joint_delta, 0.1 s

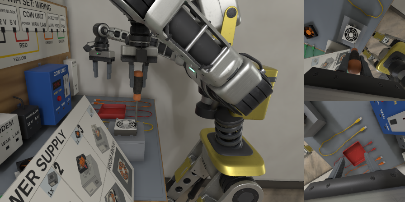R joints 104 54 -91 90 -82 100 -33, 475 -295 234, 0 0 -100, 94 -34 0, 59. L joints 127 16 -94 112 -55 85 17, 290 4 284, 0 2 -100, -97 -25 -1, 29. Torso joints 388. Base. Camera 263 622 447, -4 -94 -34, -100 2 6

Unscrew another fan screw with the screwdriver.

L447501551500462542227471
